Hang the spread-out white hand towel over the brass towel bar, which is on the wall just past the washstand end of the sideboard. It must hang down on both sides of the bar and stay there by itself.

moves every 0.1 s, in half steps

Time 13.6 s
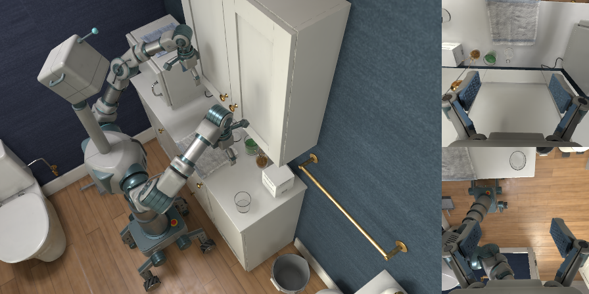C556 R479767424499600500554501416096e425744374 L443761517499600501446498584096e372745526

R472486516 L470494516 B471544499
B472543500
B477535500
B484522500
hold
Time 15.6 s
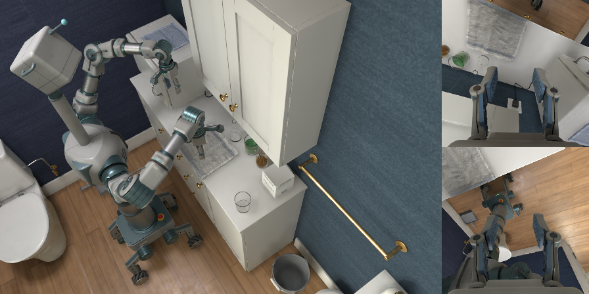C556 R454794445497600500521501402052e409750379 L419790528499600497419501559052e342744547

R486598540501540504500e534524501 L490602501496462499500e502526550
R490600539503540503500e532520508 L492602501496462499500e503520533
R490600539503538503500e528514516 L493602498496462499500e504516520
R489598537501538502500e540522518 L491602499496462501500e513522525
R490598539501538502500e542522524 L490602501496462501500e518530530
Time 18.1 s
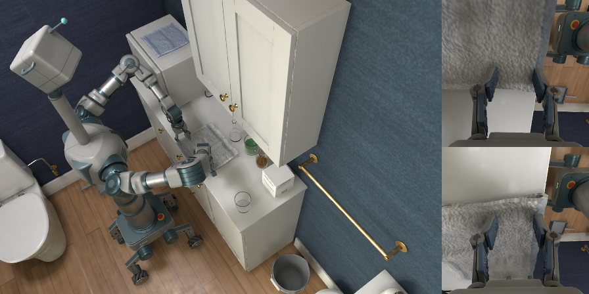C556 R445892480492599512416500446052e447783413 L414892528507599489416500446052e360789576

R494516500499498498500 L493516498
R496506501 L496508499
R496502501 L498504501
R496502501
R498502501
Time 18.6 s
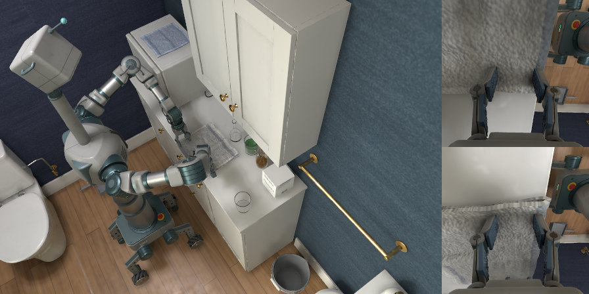C556 R445894480493599512417500445052e447785415 L413894528507599489416500446052e360791575

R498502501 L497500499
R496504501 L497502499
R496504501500500500490 L496502499500500500490
hold
R497500499500500500490 L496502501500500500490
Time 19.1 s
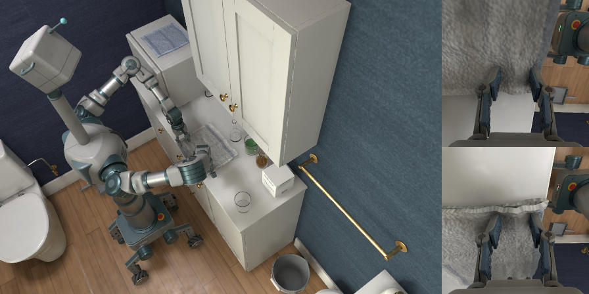C556 R444895480493599512417500445041e447785416 L413894528508599489416500446041e361791575

R499502498500500500490 L497502503500500500490
R499502498500500500490 L495502504500500500490
R499502498500500500490 L495504504498500501490
R499502496500500500490 L495504504498500501490
R499502496500500500490 L494502502500500500490
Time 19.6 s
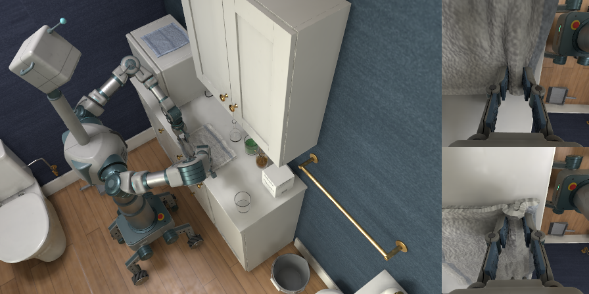C556 R445895480493599512417501445020e447785415 L413894528508599488416500446019e360791576

R499504496498500501490 L494502502501500502490
R499504498498500501492 L496504501501500502492
R499502498500502500493 L496504501500500500493
R499504496500502500494 L496504501500500500495
R497504497500500500494 L496504501500500500495
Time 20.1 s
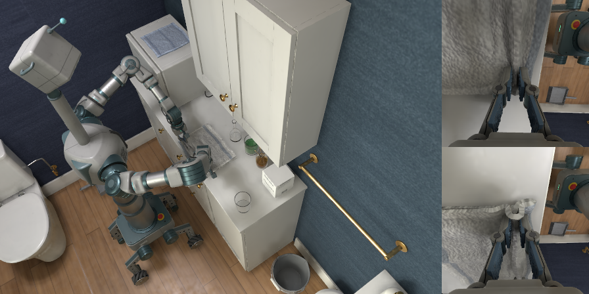C556 R445895480493599512416501445010e447785415 L413894528508599488416500446008e360791576

R497504499498500501495
R497504499498500501495
R497504499500500500495
R499504498500500500500
hold
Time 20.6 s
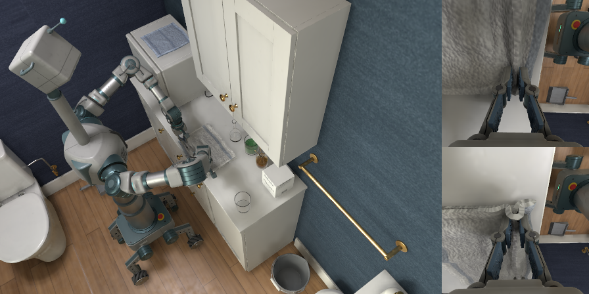C556 R445895480493599512416501445009e447785415 L413894528508599488416500446008e360791576

R497504499
R497500499 L496500501
R499480498501500497500 L498480501503500497500e491504509
R501454497504500492500e492486469 L502454499506500494500e482492515
R503432497507500489500e490482451 L504432499507500489500e480468503
R503420497508500487500e484474451 L505420496509500489500
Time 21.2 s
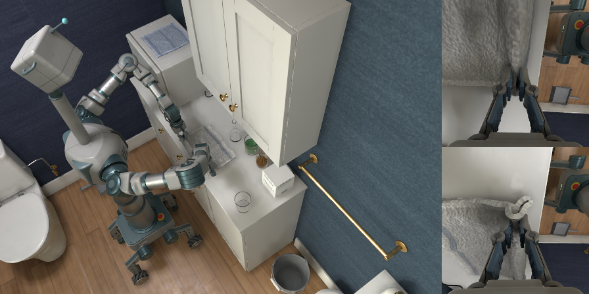C556 R446887480497599515417506445009e446782408 L414886528512599491416506446008e357788577

R503412495508500487500 L505412496508500487500
R503408497508500487500 L507408496508500487500
R504404501508500487500 L508404497510500486500
R504402499508502485500 L507402496509500484500
R504398499509502484500 L507398496511500484500e469442483
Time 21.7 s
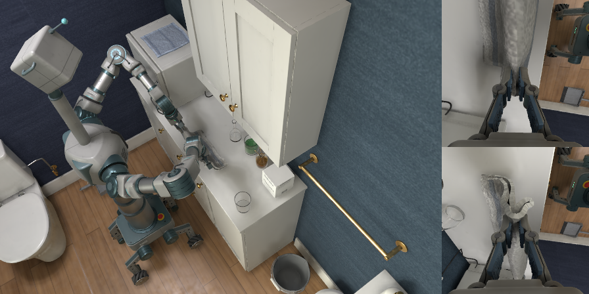C556 R448862479510597523418522447008e437771395 L416862527525597500418521447008e349772575

R504396499509500484500 L508398497511498484500e470444480
R505396496509500484500 L508398497511500484500e470448480
R508396497509500484500e471486457 L509398495509500484500e470454480
R511398496511500484500 L515398493509500484500e475458477
R516400492511500484500 L520400491511500484500
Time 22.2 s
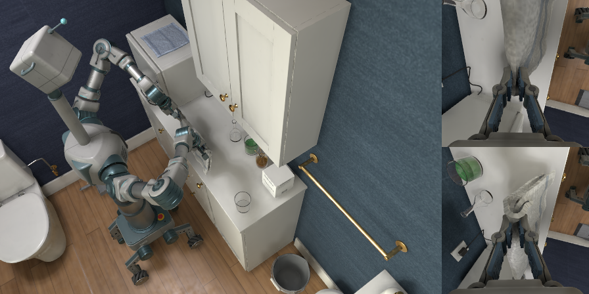C556 R451835478524591532423538449008e428766383 L419835526539592509422538450008e340758570

R521400489511502484500 L523400488513500481500
R521406489509502484500 L523408488511500484500
R511440494505500490500 L515440493507500489500
R502478499503500495500
hold
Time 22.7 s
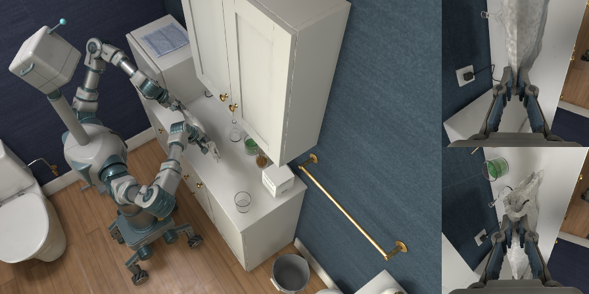C556 R455817475534586538427549453008e423765376 L424817523548586515427549453008e337752565

R499498503
hold
hold
R494496500 L494496500
R494494500 L494494500
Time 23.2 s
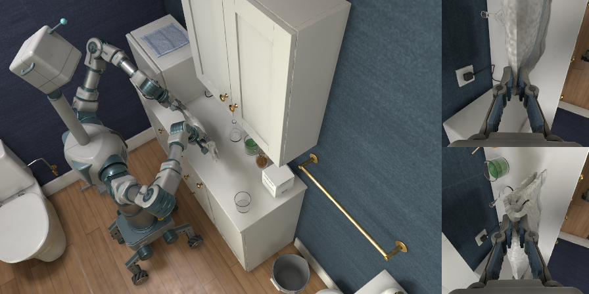C556 R455817476534586538427550453008e423765376 L424817523548586515427549453008e337752565

hold
hold
R496496501
hold
hold
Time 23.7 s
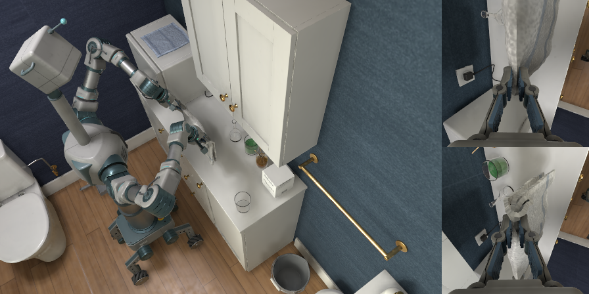C556 R455817476534586538427550453008e423764376 L424817523548586515427549453008e337752565

hold
hold
hold
hold
hold
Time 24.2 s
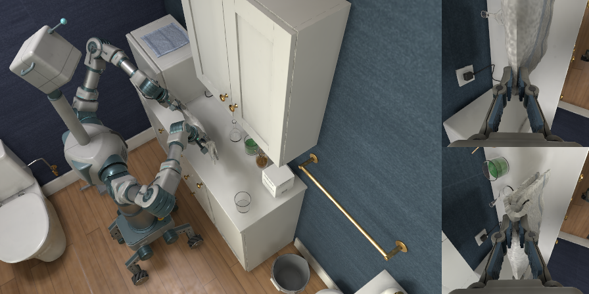C556 R455817476534586538427550453008e423764376 L424817523548586515427549453008e337752565

hold
hold
hold
hold
hold
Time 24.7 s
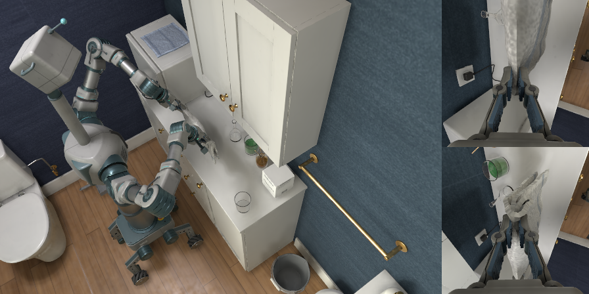C556 R455817476534586538427550453008e423764376 L424817523548586515427549453008e337752565

B500496500
B500491500
B501484500
B501477500
B501470500
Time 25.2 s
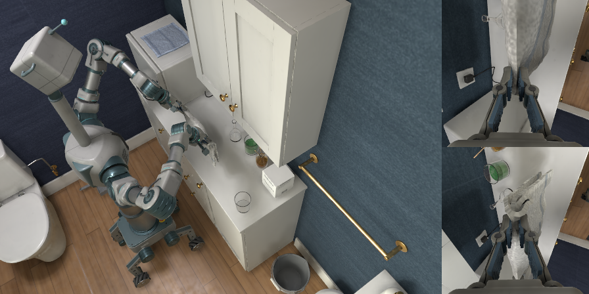C556 R457816472534586538427550452008e426765371 L426817520549586515427549453008e341752560

L504498488502498499500 B501464500
B502459500
B502454501
B502449501
B502445500
